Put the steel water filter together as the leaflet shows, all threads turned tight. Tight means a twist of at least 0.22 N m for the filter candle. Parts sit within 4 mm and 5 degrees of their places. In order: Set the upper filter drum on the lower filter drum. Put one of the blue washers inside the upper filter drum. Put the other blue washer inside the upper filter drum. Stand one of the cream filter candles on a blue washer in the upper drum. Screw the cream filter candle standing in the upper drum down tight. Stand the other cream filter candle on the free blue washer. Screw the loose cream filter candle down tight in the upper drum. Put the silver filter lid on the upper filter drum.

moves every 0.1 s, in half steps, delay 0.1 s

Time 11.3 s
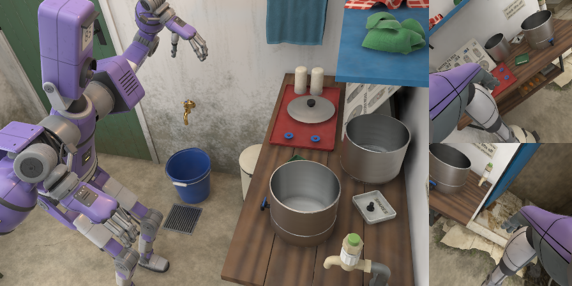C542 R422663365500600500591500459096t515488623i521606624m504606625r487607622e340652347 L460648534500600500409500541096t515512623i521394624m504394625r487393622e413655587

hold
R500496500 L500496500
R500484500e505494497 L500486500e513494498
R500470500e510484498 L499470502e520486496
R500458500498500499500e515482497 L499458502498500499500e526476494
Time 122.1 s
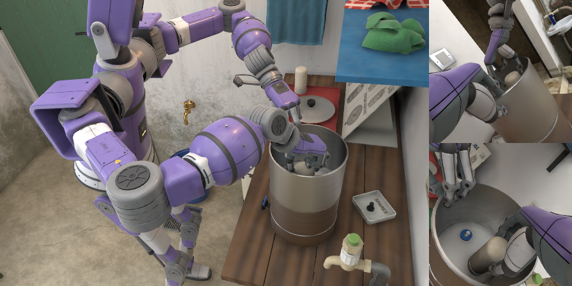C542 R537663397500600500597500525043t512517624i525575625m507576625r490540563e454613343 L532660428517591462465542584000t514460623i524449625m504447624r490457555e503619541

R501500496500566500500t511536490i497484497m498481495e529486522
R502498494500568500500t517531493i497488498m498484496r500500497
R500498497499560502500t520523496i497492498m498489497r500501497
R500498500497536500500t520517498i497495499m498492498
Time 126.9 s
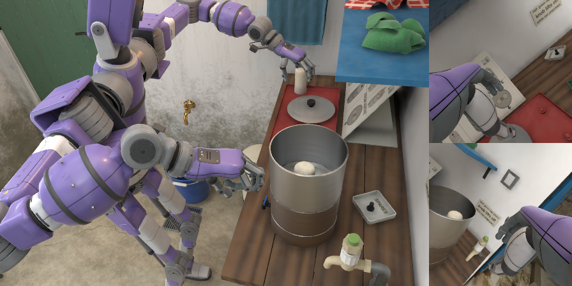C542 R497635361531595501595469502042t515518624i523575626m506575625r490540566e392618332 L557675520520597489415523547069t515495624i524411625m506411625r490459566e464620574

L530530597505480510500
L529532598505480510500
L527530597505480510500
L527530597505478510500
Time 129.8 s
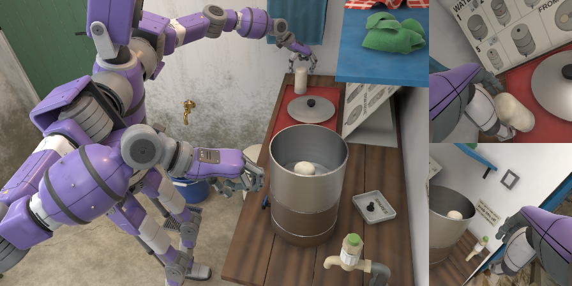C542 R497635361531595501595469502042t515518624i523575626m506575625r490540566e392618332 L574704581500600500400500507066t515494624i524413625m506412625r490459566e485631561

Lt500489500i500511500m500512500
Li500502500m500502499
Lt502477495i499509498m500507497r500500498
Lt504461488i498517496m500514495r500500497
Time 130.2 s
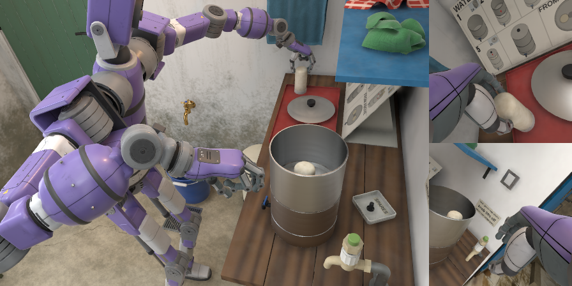C542 R497635361531595501595469502042t515518624i523575626m506575625r490540566e392618332 L574704581500600500400500507046t515485625i524423625m506424625r490459566e485631561

Lt505460486i498521495m500517494r500500497
L500496500t505459485i497526494m500521493r500500497
L500486500t505460485r500500497
L500476500t504462487i497524495m499519495
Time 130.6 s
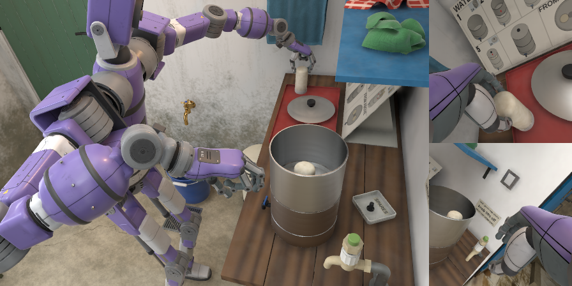C542 R497635361531595501595469502042t515518624i523575626m506575625r490540566e392618332 L574704581500600500400500507043t515481624i524422625m506424624r490459562e485631561

L500474500t504465489i498520496m499516496r500499497
L500476500t503473493i498516497m500512497
L500486500t502479495i499513498m501509498r500499497
hold
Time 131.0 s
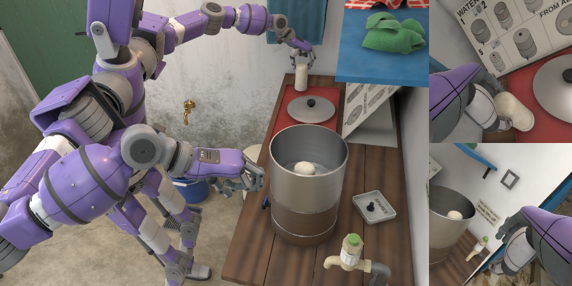C542 R497635361531595501595469502042t515518624i523575626m506575625r490540566e392618332 L574699581500600500400500507043t515482624i524423625m505425625r490458558e484628562

Lt502480496m500508498r500499498
Li498514498m500509498
L498494493t503476494i498515497m500511497r500499499
L493486478500502500500t503473494i498516497
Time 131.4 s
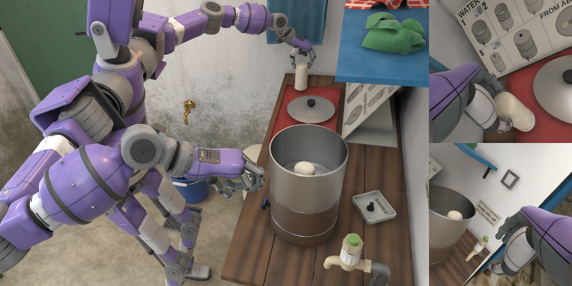C542 R497635361531595501595469502042t515518624i523575626m506575625r490540566e392618332 L574699581500600500400500507044t515483624i525423626m506425625r490457556e484628562

L487476457500506497500t503472493m500511497
L481464433500508497500e458464530
L475454415500508497500
L473450406498508499500
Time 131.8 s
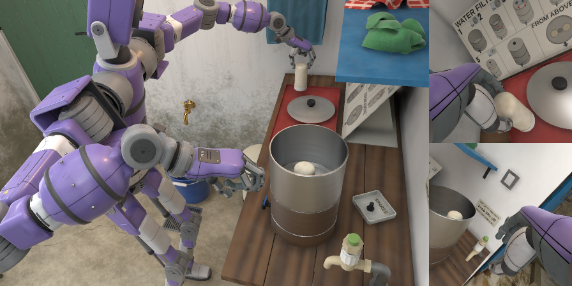C542 R497635361531595501595469502042t515518624i523575626m506575625r490540566e392618332 L572694572501600501401501510043t515482624i525423626m506425625r490457555e478623567

L472450407498510499500
L474450407497510497500
L474450404497510497500
L474450407498510499500
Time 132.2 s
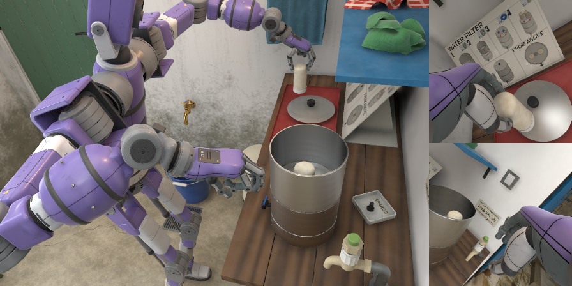C542 R497635361531595501595469502042t515518624i523575626m506575625r490540566e392618332 L566683552504600500402504517043t515482624i525423626m506425625r490457555e469620572

L473450406498510499500
L473448406500510497500
L473450408500510497500
L473450406497510497500
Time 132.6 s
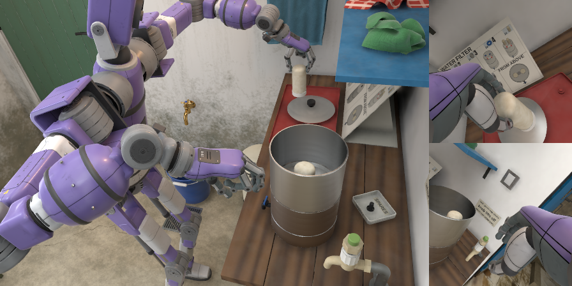C542 R497635361531595501595469502042t515518624i523575626m506575625r490540566e392618332 L560673532506600500403506524043t515482624i525423626m506425625r490457555e468619573

L473452406497510497500
L476450408498508499500
L476450408498508499500e534480482
L473450406498510499500e537476479
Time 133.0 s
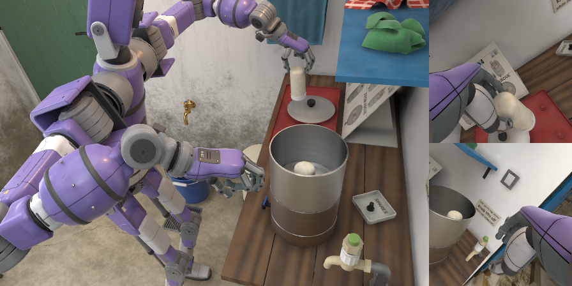C542 R497635361531595501595469502042t515518624i523575626m506575625r490540566e392618332 L555662512508600498405508530043t515482624i525423626m506425625r490457555e472617571

L473450406498510499500
L473452408498510499500
L473448408498510496500t504473493i497516497
L473448406498510496500
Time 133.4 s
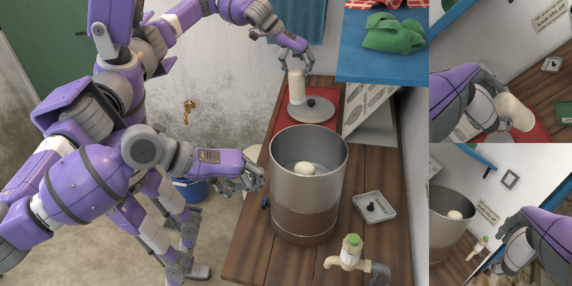C542 R497635361531595501595469502042t515518624i523575626m506575625r490540566e392618332 L549651491509600497408509537043t515482624i525423626m506425625r490457555e480612565

L474452407498510499500e547464454
L474452407498510499500e547462448
L474450404497510497500t503471492i498517496e545462444
L474454407497510497500e542462439
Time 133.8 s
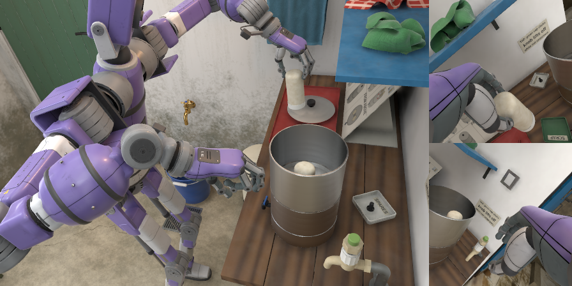C542 R497635361531595501595469502042t515518624i523575626m506575625r490540566e392618332 L543641471511599495411512544043t516482624i524423626m506425625r490457555e491605555

L474454407497510497500e539460433
L474456407497508497500
L474460407497508497500t502472493
L476466411498510496500
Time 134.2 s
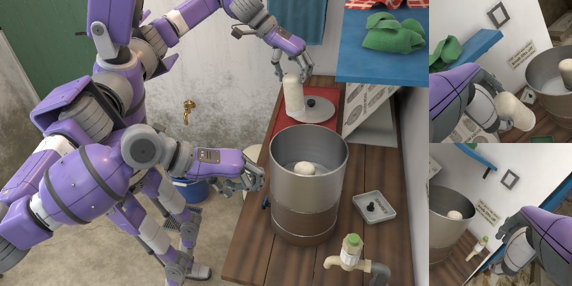C542 R497635361531595501595469502042t515518624i523575626m506575625r490540566e392618332 L538631450512599493414514549043t517482624i524423625m506425625r490457555e500597541

L476472411498510496500e523470425
L476476408498508499500t501473493e518468423
L476482414498508499500
L482490435498506499500t501474494i498516497m500510497
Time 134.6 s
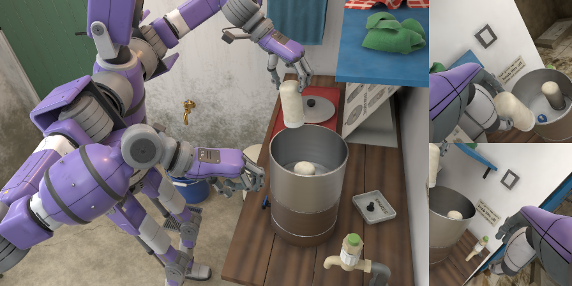C542 R497635361531595501595469502042t515518624i523575626m506575625r490540566e392618332 L533625430513599491418516555043t516482624i524423625m506425625r490457555e505590524

L488494458498504499500
L494496482498502499500
L498498496
hold
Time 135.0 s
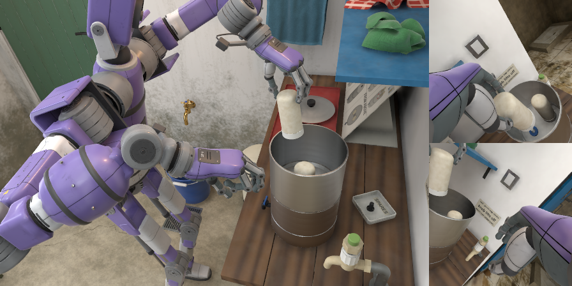C542 R497635361531595501595469502042t515518624i523575626m506575625r490540566e392618332 L530623420514599490420517557043t515482624i524423625m506425625r490457555e507588515

hold
L503514500502494501500
L506532500503488503500
L515554497503480505500
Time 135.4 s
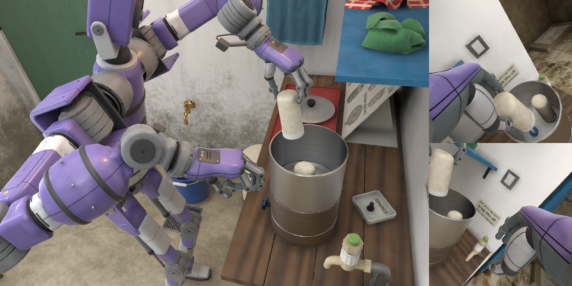C542 R497635361531595501595469502042t515518624i523575626m506575625r490540566e392618332 L530624420514599490419517556043t515482624i524423625m506425625r490457555e507589514

L524570497505472507500t502473493e510514467
L532580493505468510500
L540584490504468511500
L543586490504470511500t502472493i498517497m500511497
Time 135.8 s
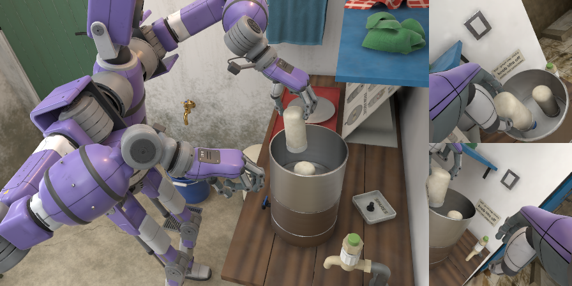C542 R497635361531595501595469501042t515518624i523575626m506575625r490540566e392618332 L535639419509599496409510541043t515482624i524423625m506425625r490457555e510592508

L542582491504472511500
L532568493502480507500e507528464
L520550496500488503500
L510530498500494500500
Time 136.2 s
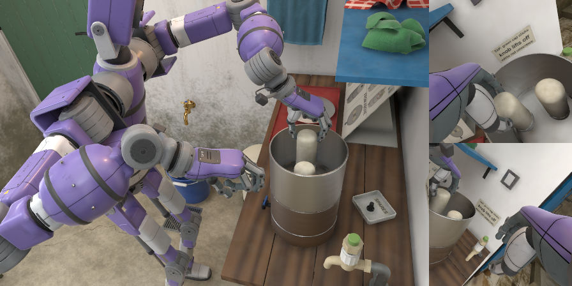C542 R497635361531595501595469501042t515518624i523575626m506575625r490540566e392618332 L543656417502600500402502522043t515482624i524423626m506425625r490457555e512601499

L503522500
L500516500500500500500
L500516500
hold
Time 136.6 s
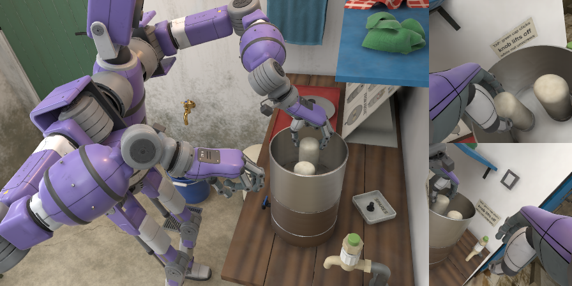C542 R497635361531595501595469502042t515518624i523575626m506575625r490540566e392618332 L544662417501600500402501519043t515482624i524423626m506425625r490457555e513604497

L500506500
hold
hold
L500506500502500501500
L498508499500506503500
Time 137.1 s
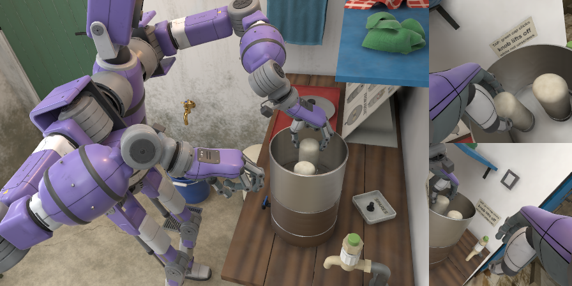C542 R497635361531595501595469502042t515518624i523575626m506575625r490540566e392618332 L544663417501600500402501519043t515482624i523423626m506425625r490457555e513604497

L498508499500544503500
L498508499502584501500e503514561
L497508500502598501500e500516561
L497508500502596501500e499514547
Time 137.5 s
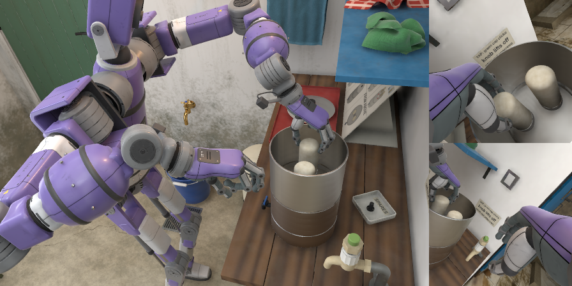C542 R497635362531595501595469502042t515518624i523575626m506575625r490540566e392618332 L544663417500600500417500556043t514482624i523423626m506425625r490457555e513606504

L497508500502590501500e499518528
L497508500500588500500e502532513
L497508500499580502500t503479496i499513498m500508498
L496508502500550503500t501493499i500504499m500503499
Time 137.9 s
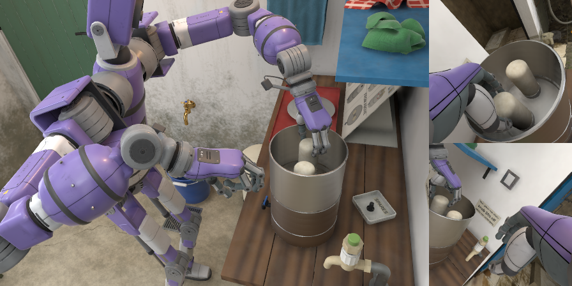C542 R497635361531595501595469502042t515518624i523575626m506575625r490540566e392618332 L545663417501600500467500595043t514482624i523423626m506425625r490457555e513610510

R500500500 Lt500501500i500499500m500499500
Lt500501500i500499500
L496508502502496501500t500502500i500499500m500499500
L497504500500466500500t500502500i500498500m500499500
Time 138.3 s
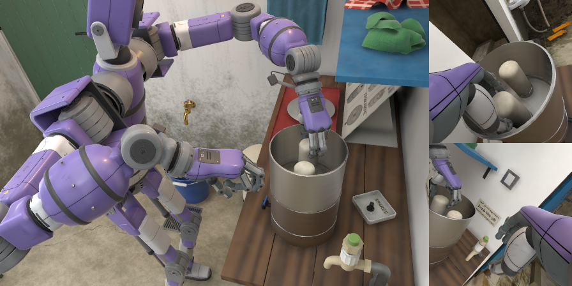C542 R497635361531595501595469501042t515518624i523575626m506575625r490540566e392618332 L544663417500600500481500598048t514484624i524421626m505422625r490457555e514613509

L499502502500434500500t500504500i500497500m500497500
L499500502500418500500t500503500e497468497
L498500499500412500500m500498500e503500481
L500498497498408499500t501501500i500501500m501500500r500501501
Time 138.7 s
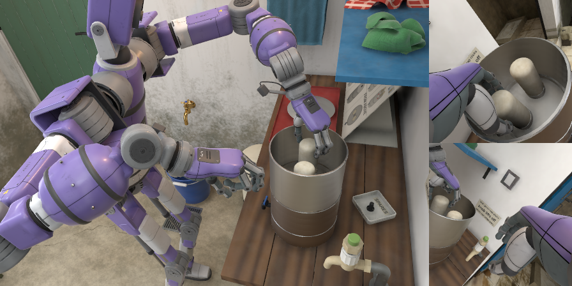C542 R497635362531595501595469502042t515518624i523575626m506575625r490540566e392618332 L544664417500600501438499578054t514487624i524418626m505419625r490457555e513608510

L501498498498402499500r500501503
L501498498500410500500t501495500i500504500m501504500r500503510
L501498498500446500500i500505500m500505500
L500498500500494500500t501498500i500501500m500501500r500501506
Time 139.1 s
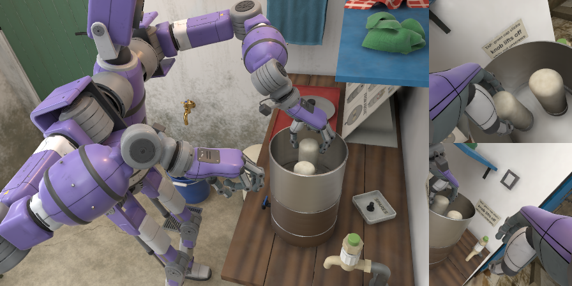C542 R497635361531595501595469502042t515518624i523575626m506575625r490540566e392618332 L544664417500600500403500524050t515485624i524421626m506421625r490460562e514608500

L499500502500548500500t501489499i500505500m500505499r500499500
L499502502502586501500t502479496i499509498m500509497r500500497
L500502500502598501500t501477495i499511498m500511497r500500497e497514556
L500502500500596500500t500485497i499508499m500508498r500500498e496506541
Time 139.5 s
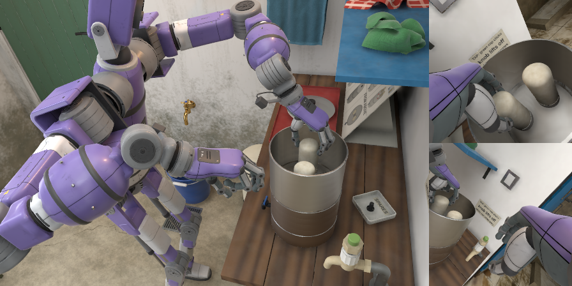C542 R497635362531595501595469502042t515518624i523575626m506575625r490540566e392618332 L544664417500600501420499560044t516482624i524422625m506423625r490460563e514610505

L500500500499592502500t500495500i500503500m500503500r500500501
L500500500499588502500t500501500i500499500m500499500r500500502
L500500500499570502500t500501500
L500500500500536500500t500502500i500499500m500499500
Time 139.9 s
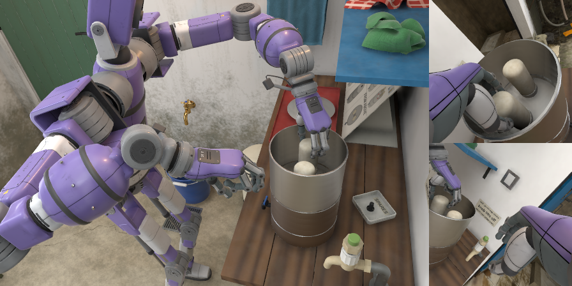C542 R497635361531595501595469502042t515518624i523575626m506575625r490540566e392618332 L544664417500600500473500596047t516483624i524421625m506421625r490460564e514614510

L499500502500494500500t500502500i500498500m500498500
L499500502500452500500e497470510
L500502500500426500500e498468506
L498500499500414500500e502502491
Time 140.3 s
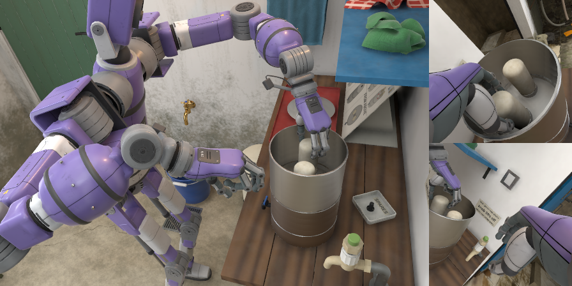C542 R497635361531595501595469502042t515518624i523575626m506575625r490540566e392618332 L544663417500600501459499591051t516485624i524419625m506419625r490460564e513613510

L498502499500402500500i500501500
L501496498500398497500m500501500r500500501
L501498498500400497500t499498500i500502500r500500502
L501498498500428497500i500501500
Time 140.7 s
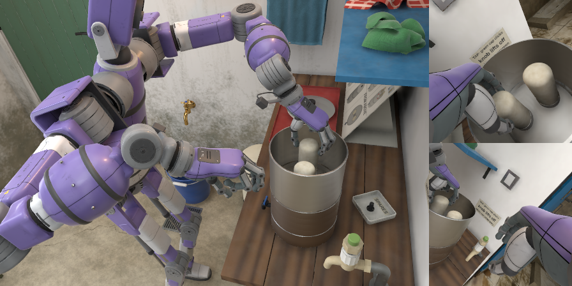C542 R497635361531595501595469502042t515518624i523575626m506575625r490540566e392618332 L544664417500600500409500542051t516485624i524419625m506420625r490460565e514612505

Lt500488498i499506499m500505499r500500499
L502500501502530501500t502475495i499512499m500511498r500500497
L502502501502578501500t503469492i499514498m500514497
L500500503500596500500t501477495i499511499m500509498r500500497
